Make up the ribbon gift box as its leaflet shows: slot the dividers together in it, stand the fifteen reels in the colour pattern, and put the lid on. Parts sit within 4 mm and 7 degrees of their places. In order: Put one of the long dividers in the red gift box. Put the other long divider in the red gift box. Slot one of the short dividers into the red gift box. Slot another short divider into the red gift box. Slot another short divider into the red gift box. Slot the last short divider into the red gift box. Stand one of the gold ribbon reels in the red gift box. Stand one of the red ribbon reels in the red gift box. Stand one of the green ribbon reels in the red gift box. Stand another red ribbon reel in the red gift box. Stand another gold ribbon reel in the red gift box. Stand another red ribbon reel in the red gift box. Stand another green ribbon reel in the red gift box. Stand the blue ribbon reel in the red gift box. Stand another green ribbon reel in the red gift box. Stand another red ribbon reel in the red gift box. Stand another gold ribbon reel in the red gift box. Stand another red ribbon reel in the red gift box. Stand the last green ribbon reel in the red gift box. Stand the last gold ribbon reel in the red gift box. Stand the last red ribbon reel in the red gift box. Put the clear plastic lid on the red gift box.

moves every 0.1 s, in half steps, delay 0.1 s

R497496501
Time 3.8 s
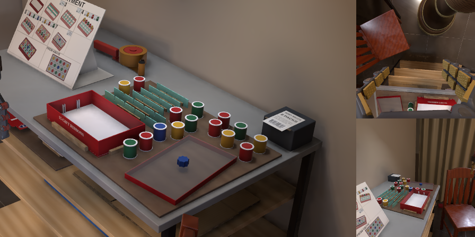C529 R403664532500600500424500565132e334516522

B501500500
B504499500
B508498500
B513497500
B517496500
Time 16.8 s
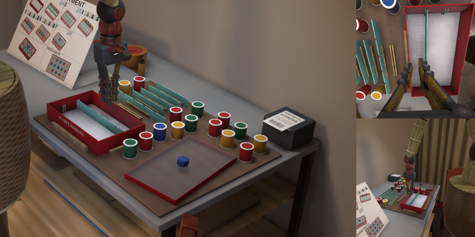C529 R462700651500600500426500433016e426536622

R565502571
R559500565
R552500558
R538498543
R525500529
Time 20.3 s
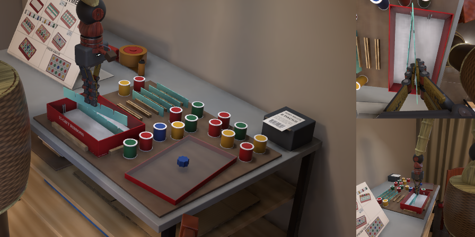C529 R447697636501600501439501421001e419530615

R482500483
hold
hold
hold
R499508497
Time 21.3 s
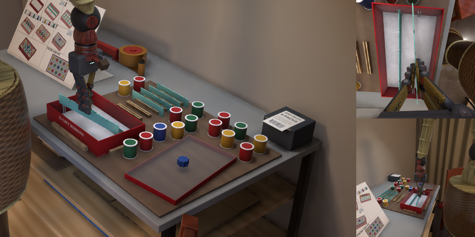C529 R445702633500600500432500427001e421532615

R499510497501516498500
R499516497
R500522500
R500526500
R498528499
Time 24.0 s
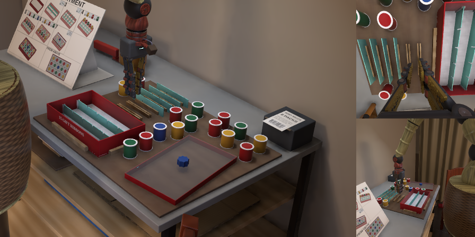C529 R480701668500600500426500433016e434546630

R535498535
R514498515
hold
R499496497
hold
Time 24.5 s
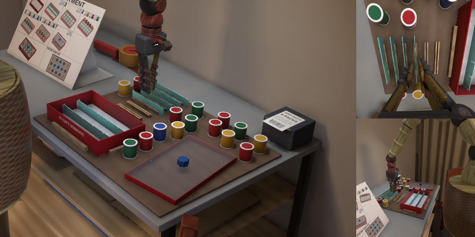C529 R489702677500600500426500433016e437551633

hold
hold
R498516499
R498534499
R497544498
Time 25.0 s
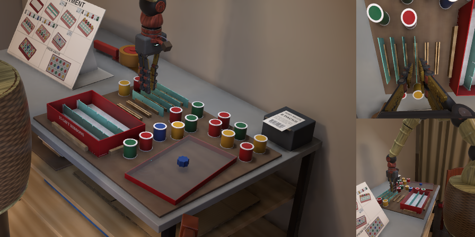C529 R489703677500600501426501433016e438552633

R500538500500500500484
R499530497
R499518497
R498508496
hold
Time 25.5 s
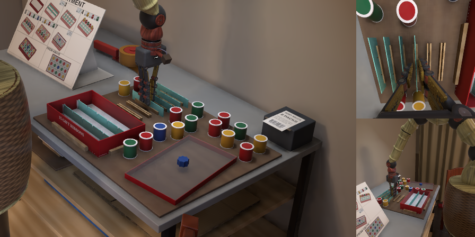C529 R489713677500600500426500433014e441559636

hold
hold
hold
hold
R498466499
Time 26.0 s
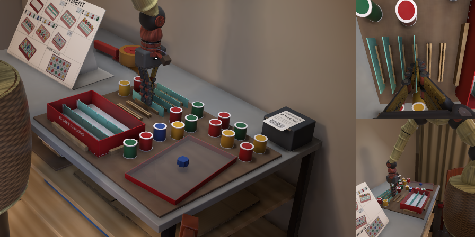C529 R489713677500600500426500433001e441559636

R498438499
R495422497500506500500
R488430493500516500500
R473448487500528500500
R458468480500534500500
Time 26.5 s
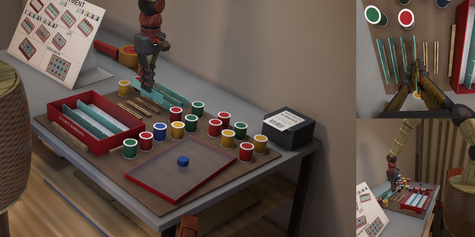C529 R488700676501600501422501437001e436549632

R448486474499538502500
R444494472499540502500
R443498471499540502500
R443498471500538500500
R444498472500538500500
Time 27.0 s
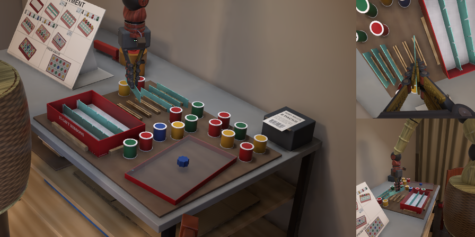C529 R475696670500600500405501468001e429541629

R444498472499538502500
R444500472499538502500
R444500472500538500500
R443500471500538500500
R443500471499538502500
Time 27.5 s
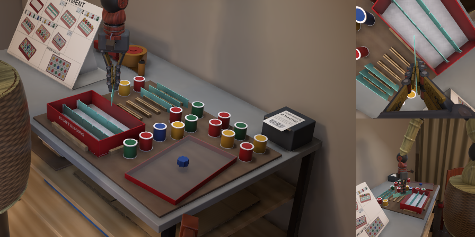C529 R460697663501600500400501503001e422536627

R445500471501538503500
R445500471501538503500
R444498472500538500500
R444498472500538500500
R452498475499534502500
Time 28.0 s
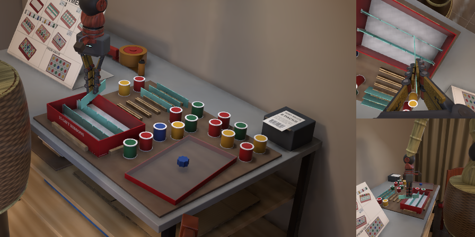C529 R446697656500600500407500538001e415533624

R463498481499526502500
R479500488499516502500
hold
hold
hold
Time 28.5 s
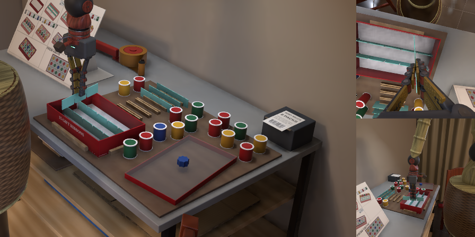C529 R437698652500600500417500556001e412531624

Re508496507
hold
R498504496501500498500
R498516496
R496520495500508500500
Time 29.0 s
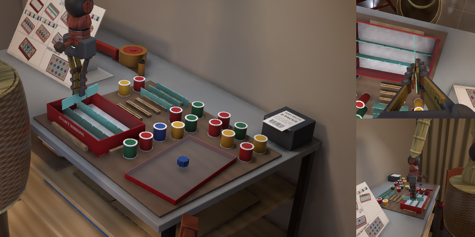C529 R437698652500600500417500556001e412531624

R497514498502520501500
R498508499503528499500
R499506497500532500500
R499508497500526500500
R501512498
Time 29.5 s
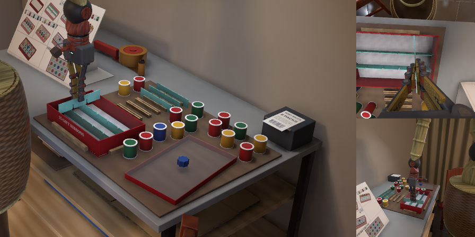C529 R437703652500600501429500570001e414534626

R499518497
R501524498
R501526498
R499528497
R499524497500500500510
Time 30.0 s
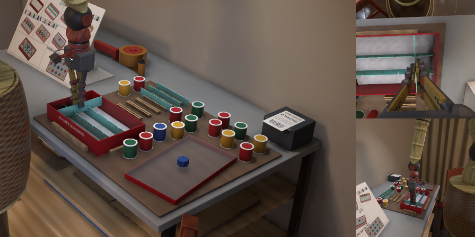C529 R437709652500600500433500574001e417539629

R499516497
R501506498
R499502497
hold
hold
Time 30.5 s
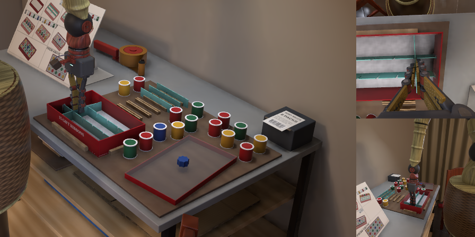C529 R437713652500600500433500574004e419542632

hold
hold
hold
hold
hold
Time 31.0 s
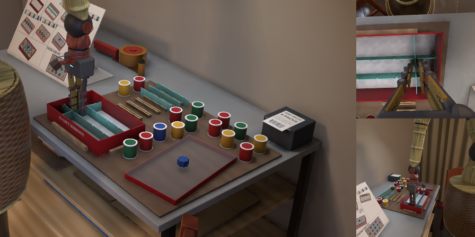C529 R437713652500600500433500574016e419543632

hold
R502498497
hold
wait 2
R499472497
R501448498
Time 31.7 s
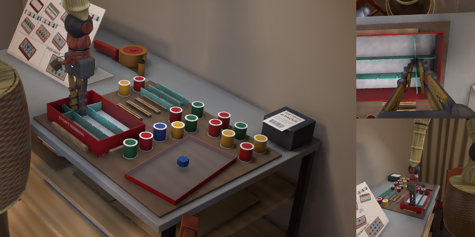C529 R437713651500600500433500574016e419543632

R508438502501488498500
R515448506500476500500
R530464515499468502500
R545480522499464502500
R551492523500464500500
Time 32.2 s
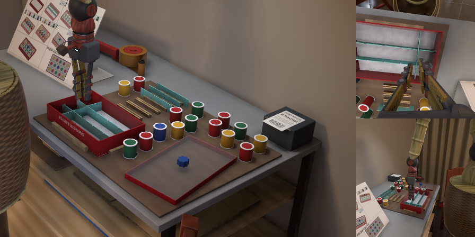C529 R442700654500600501420500560016e415534626

R550496525501464498500
R547498523500464500500
R549498524500464500500
R550498525501464498500
R549498524501462498500
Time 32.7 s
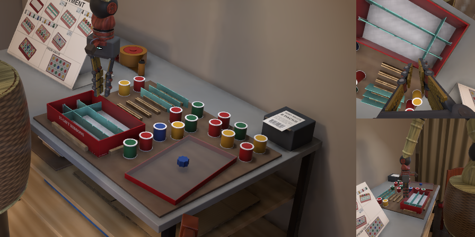C529 R455700661500600500405500530016e421537628

R549498524501462498500
R549498524500464500500
R549498524500464500500
R549498524501464498500
R549498524501464498500
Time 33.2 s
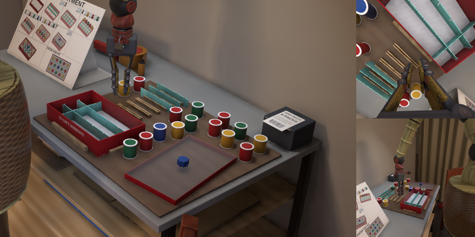C529 R469701668500600500400500496016e427542630

R549498524501464498500
R549498524501464498500
R549498526501464498500
R548498525500464500500
R548498525500464500500
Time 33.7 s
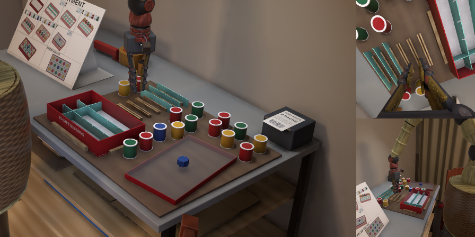C529 R482701675500600500407500463016e433547633

R549500524501464498500
R549498524501464498500
R541496521501468498500
R532498516501476498500
R518498508501486498500
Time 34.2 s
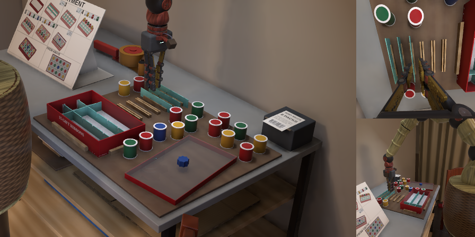C529 R494701682500600500423500436016e439554635

hold
hold
hold
hold
hold
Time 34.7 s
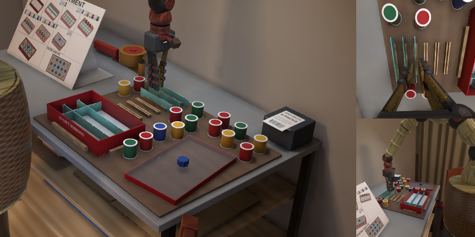C529 R496702683501600500426501433016e440555636

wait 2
R496516500
R496534500
R497544498
R501538498502500501484
R499530497
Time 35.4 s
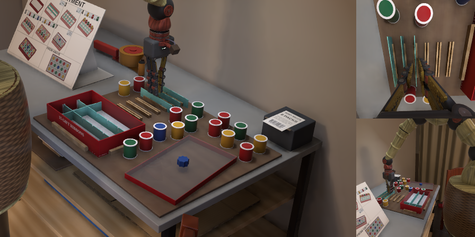C529 R496708683500600500426500433016e442560637

R498518499
R497506498
R498498499
hold
hold
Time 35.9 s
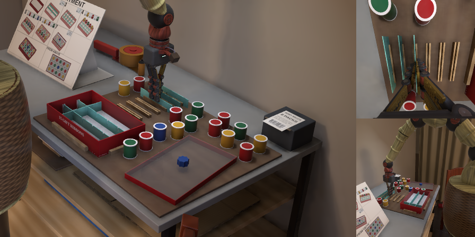C529 R496713683500600501426501433002e443563638

hold
hold
R498468499
R498438496500502500500
R494420494500508500500
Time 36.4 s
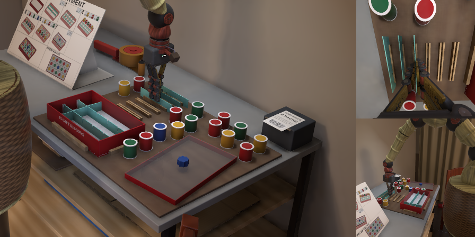C529 R496712683500600501426501433001e443562638

R488426488500518500500
R474448478499528502500
R456470465499534502500
R448488458497538501500
R447494455497538501500
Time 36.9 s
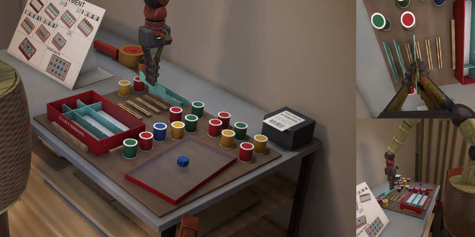C529 R490696678500600501414501448001e436548632

R446500454499538502500
R446500454500540500500
R446500454500540500500
R446498454499538502500
R447498455499538502500
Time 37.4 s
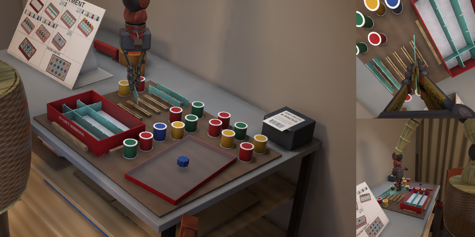C529 R476696667501600501402501482001e430541627

R447500455499538502500
R446500457500538500500
R446500454500538500500
R446498454499538502500
R446498454499538502500
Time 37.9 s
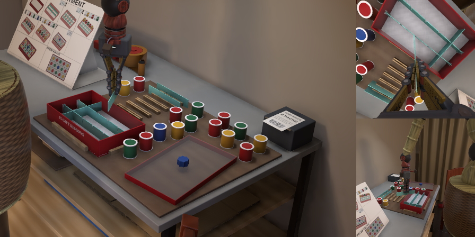C529 R462697655501600501402501518001e424535622

R447500455499540502500
R449500456499538502500
R455500462499532502500
R464498470500526500500
R481498482500514500500
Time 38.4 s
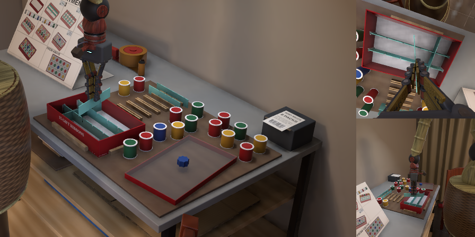C529 R449698644500600500413500550001e418531618

hold
hold
hold
R498510499
R498522499500504500500
